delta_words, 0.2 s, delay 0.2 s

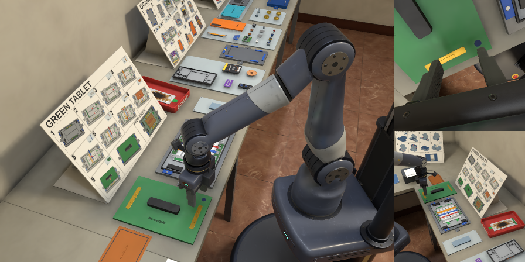R 1 829 635, 1 100 1, 52 -1 85, 50. Camera 1673, 0 68 73, 100 0 0

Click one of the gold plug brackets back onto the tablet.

R left 3 down 10 near 35 ccw 11
